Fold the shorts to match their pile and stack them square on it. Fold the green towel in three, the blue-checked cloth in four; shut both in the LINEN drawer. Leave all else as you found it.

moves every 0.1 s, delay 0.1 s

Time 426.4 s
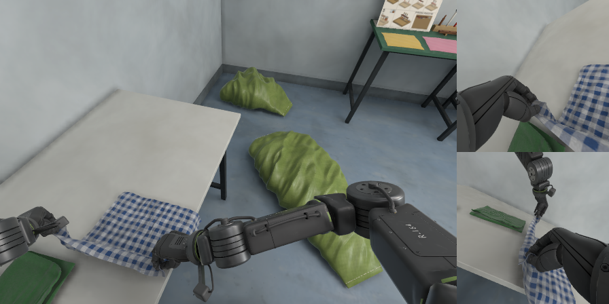C548 R463631280462590477412473539000t512542601i518548606m503547606r489540602l476542592e573593298 L390630301496600504565506424000t514463602i517452606m504455603r489458603l477457592e373550223 E500549

R509503512492504511500 L508500513500498502500
R509503512492504511500 L508500513500498502500
R508503512492504511500 L508500513500498502500
R508503512492504511500 L508500513500499502500
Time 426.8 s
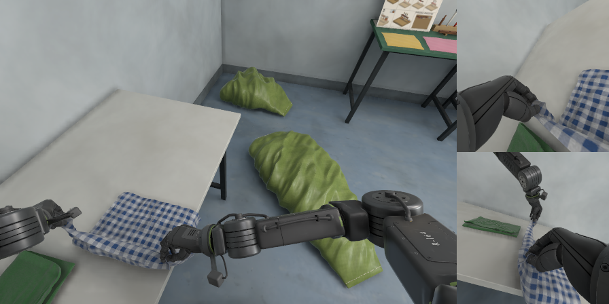C548 R465632284450581470418466546000t512542601i518548606m503547606r489540602l476542592e580595294 L392630306493600504566507426000t514463602i517452606m504455603r489458603l477457592e372552230 E500549

R508503512492505512500 L507501513500499502500
R509504512492505512500 L507501513500499502500
R509505512492505511500l501499500 L508501513500498502500
R508505512491504511500 L508501513500498502500
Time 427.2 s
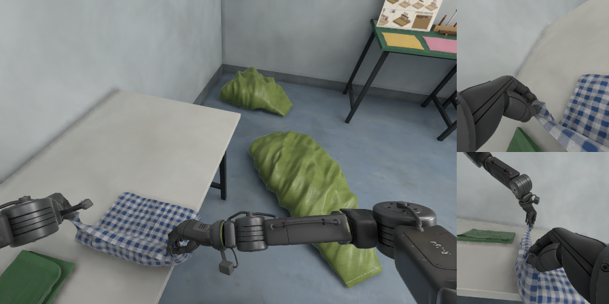C548 R467633289438570466426460554000t512541601i518547606m503547606r489540602l476542592e585598290 L394631311491600503567508426000t514463602i517452606m504455603r489458603l477457592e372554238 E500549

R508505513491505510500 L508501514499498503500
R508505512491506510500 L507502514499499503500
R508506512491506509500 L508503514499499503500
R508507512491506509500 L508504513499499503500
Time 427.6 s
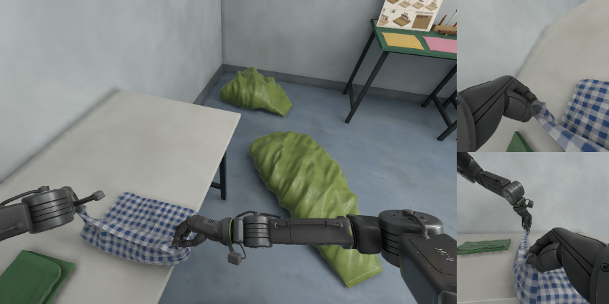C548 R469635293428558463434459563000t512541601i518547606m503547606r489540602l477541592e587600286 L396632316488599502568510428000t514463602i517452606m504455603r489458603l477457592e373556246 E500549

R508508513491506509500 L508505513499498503500
R508509512491507509500 L507505514
R508509512491507509500 L507505514499499502500e507503524
R508509511491507509500t502507497 L508506514499499503500e508502526
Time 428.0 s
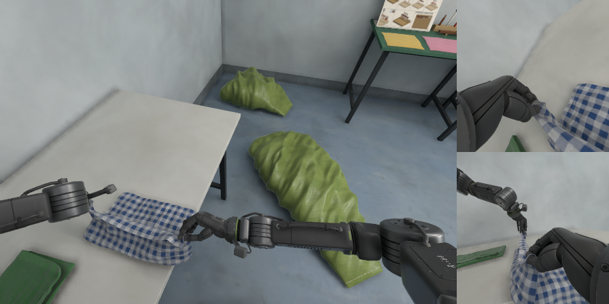C548 R472637298419546462443460572000t512541602i518547606m503546606r489540602l477541592e588602283 L398634321485599500570511429000t514463602i517452606m504455603r489458603l477457592e374558254 E500549

R508509512491506509500 L508507513499499503500e509499528
R507510512491506509500 L508507513499498503500e511495531
R507510512490506509500 L507506513499498503500e513493532
R506510511490507508500 L506506513498498503500e514491532
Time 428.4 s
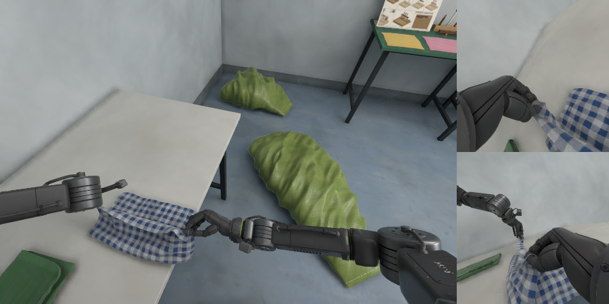C548 R473640302413534464452462579000t512541602i518547606m503546606r489540602l477541592e587605280 L400636325483598499570512430000t514463602i517452606m504455603r489458603l477457592e377558263 E500549

R506510510490507507500 L506507513498498503500e515495530
R506510509490507507500 L506508514498498503500e516497529
R506510510489507507500 L507509513498498504500e517500528
R506511509489507507500 L507509513498498504500e518502527
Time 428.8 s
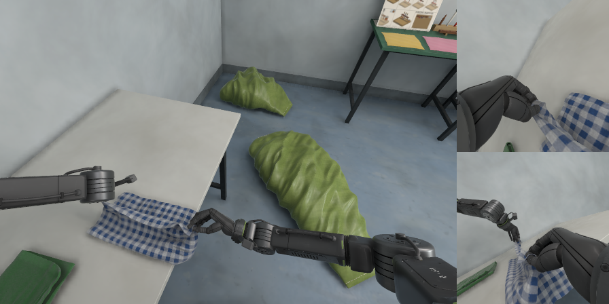C548 R475643307407520468463470588000t512541602i518547606m503546606r489540602l477541592e585608277 L402639331479598496572513431000t514463602i517452606m504455603r489458603l477457592e382555273 E500549

R505511509489507506500 L506510512498498503500e517502524
R505511509489506506500 L506510512498498503500e517504522
R505511509489506506500 L506510512498498502500e516506519
R505511509489506506500 L506510511498498502500e516506518
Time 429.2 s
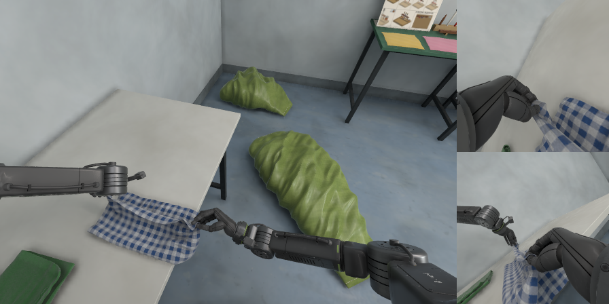C548 R477647311404509473472480594000t512541602i518547606m503546606r489540602l477541592e582611275 L404643335475596492573514433000t514463602i517453606m504455603r489458603l477457592e387556282 E500549

R504510507489505505500 L505509510
R504509506491504504500 L505508508499499502500
R503506504493503503500 L504506506
R502504503495503502500 L503504504499500501500
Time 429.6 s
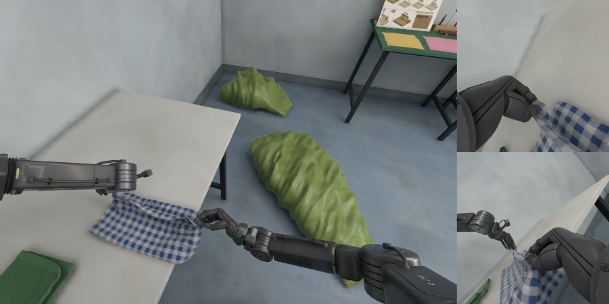C548 R478651313402500478478491597000t512541602i518547606m503546606r489540602l477541592e580613274 L405647339473596490574514434000t514463602i517453606m504455603r489458603l477457592e392558287 E500549

R501502501497502501500 L502502502
R501501500498501501500
hold
hold
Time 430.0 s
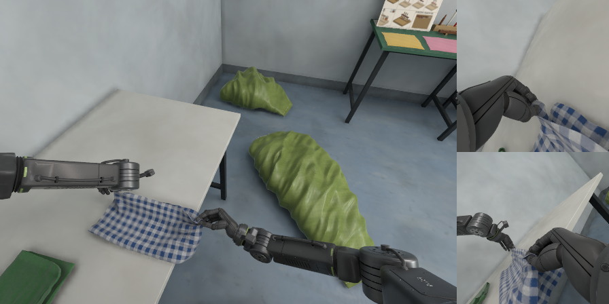C548 R478651314402498480481494598000t512541602i518547606m503546606r489540602l477541592e579613273 L406648340473596489574514434000t514463602i517453606m504455603r489458603l477457592e394559289 E500549

hold
hold
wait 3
R501500500498500501500 L500500500
R502502501496500502500 L501502502500499500500
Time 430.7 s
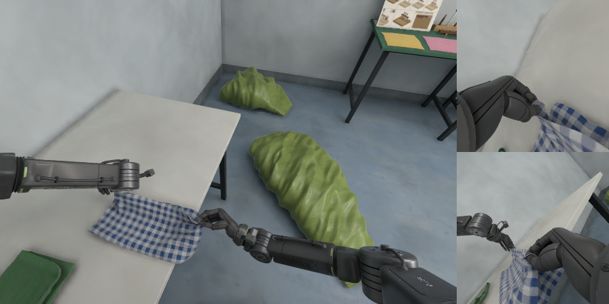C548 R478652314402497480481495598000t512541602i518547606m503546606r489540602l477541592e579613273 L406648340473596489574514434000t514463602i517453606m504455603r489458603l477457592e394559289 E500549

R502504503492500503500 L501505504
R503505505490500504500 L502506505
R503506506490500504500 L501506505500499500500
R503505504491500504500 L501505504
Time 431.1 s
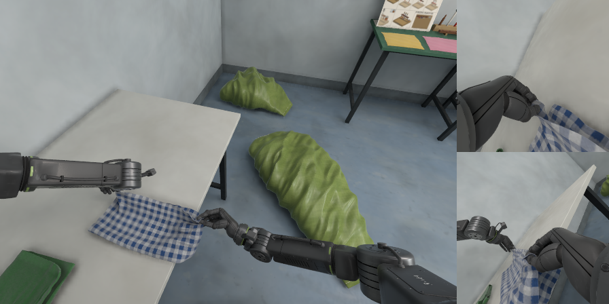C548 R479653316402492481481503598000t512541602i518547606m503546606r489540602l477541592e578613274 L406650341473596489574513434000t514463602i517453606m504455603r489458603l477457592e395560290 E500549

R502504503492500503500 L501504503
R501502502494500502500 L501503502
hold
R501501500
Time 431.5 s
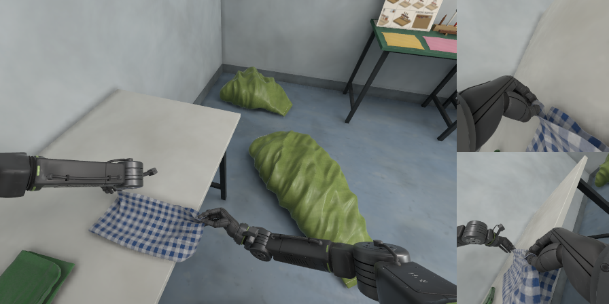C548 R479654317403487482480511597000t512541602i518547606m503546606r489540602l477541592e577613275 L406652343473596489575513435000t514463602i517453606m504455603r489458603l477457592e396562291 E500549

R501500499
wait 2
Rt502506498m501496498l500501500 Lt500493497i500508497
Rt501500500i499494497m501498498r500503500l499504500 Lt500494498i500507497
Rt501491502i500500499m500502499r500507500l499507500 L500499500t500496499i500506498m500499501r500499500l500499500
R501499500t501488503i500502500m500503500r500507500l500508500 L499499500t499500500i500503499m500498501r500496500l499496500
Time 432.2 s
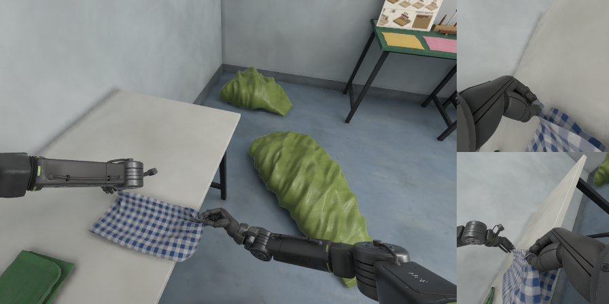C548 R479654317403487482480512597000t512541602i518547606m503546606r489541602l477542592e576613275 L406652343473596489575513435000t514463602i518453606m504455604r489458603l477457592e397562291 E500549

R502499501t501486503i500504500m500505500r501508500l500506500 L499499500t499508501i500497499m500494501r500493500l498491500
R502499502t500490501i500505499m500505500r500507500l500506500 L499498501t499510502i500495500m500494501r500493500l500494500
R502500503i500504500m500504500r500506500l500506500 L499498501t499510502i500494500m500495501r500492500l499493500
R502500504i500504500m500504500r500505500l500506500 L498498502t500507501i500495500m500496500r500493500l500494500
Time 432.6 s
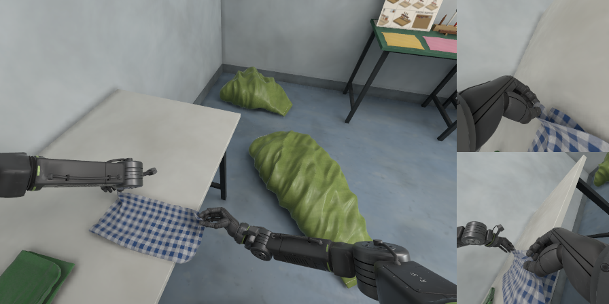C548 R479654318403487482480512597011t513527605i518551605m503551605r490550602l477551592e577613276 L406652343473596489575513435006t513469604i518450605m503450605r489452602l476450592e397562291 E500549

R503499505t500497500i500504500m500504500r500505500l500505500 L498498502t500506500i500496500m500496500r500494500l500493500
R503499506501500500500t500497500i500504500m500504500l500504500 L498497503501500500500i500496500m500496500r500495500l501495500
R505499509503500499500t500496500i500504500m500504500r500504500l500504500 L498495503502501499500t500504500i500496500m500496500r500496500l501496500
R508499513506500498500m500502500r500502500 L498491505503503498500t500503500m500497500r500497500l501497500
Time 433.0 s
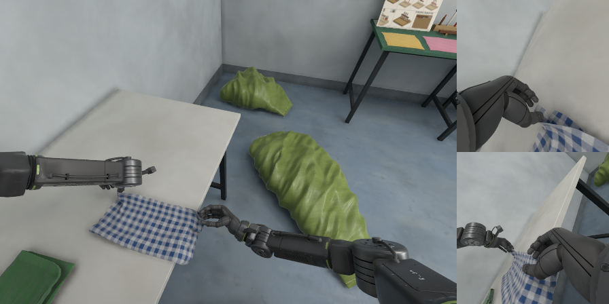C548 R480654319403487482480512597019t512524604i518555605m503555605r489556602l477557592e576612277 L405651344473596489575513435019t513476605i518445605m503445605r489445602l476443592e396562291 E500549

R511498517507500497500t500497500i500502500m500502500r500502500l500502500 L498486506504504497500t500504500i500497500m500496500r500497500l500496500
R514497519508500497500 L499482507504504496500
R514496517509500497500t500498500i500502500m500502500r500502500l500502500 L500481506504505496500i500497500r500498500
R513496514512499496500 L501482504504505496500m500499500e490488491
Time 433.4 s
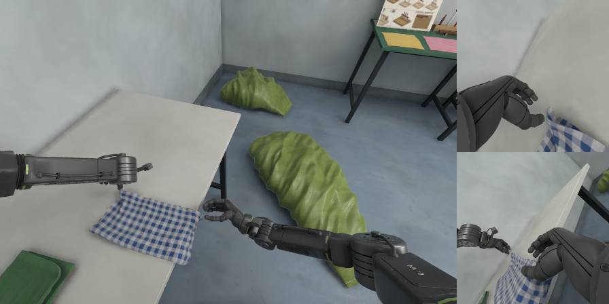C548 R483654325402491481480505598027t512520604i518559605m503559605r489559602l477561592e576611279 L404647347476597494573514433028t513481604i518441605m503440605r489440603l477438592e394559289 E500549

R512495510514498494500m500502500r500502500l500502500 L501483502503506496500t500501500m500499500r500498500l500499499e491488492
R512494507516498493500 L502483502503506496500t500501500
R512492506516498493500t500498500i500501500l500501500 L503483501503506496500t500502500i500499500m500499500l500499500
R512490504516497493500r500501500 L503483501503506496500l500499500
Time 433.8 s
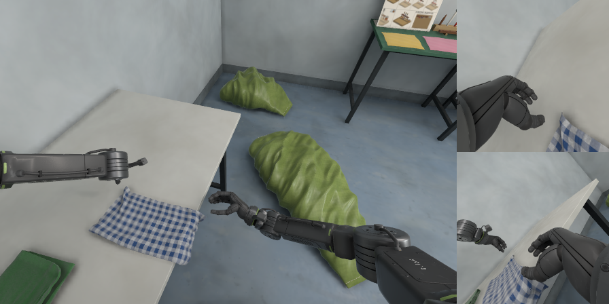C548 R487653330402500478478491597029t512519604i518560605m503561605r489561602l477563592e577608282 L404641349481598499568513428030t512482604i518439605m503439605r489438603l477437591e390555285 E500549

R513488504517497492500i500502500m500501500r500501500l500501500 L504483500502506495500m500499500r500499500l500499500
R514487502517497492500 L504483500502506495500
R515486501517497493500t501499500m500502500r500501500l500502500 L505483499502506495500t500501500i500499500m500499500l500499500
R515485500517497493500 L506483498503507496500m500499500
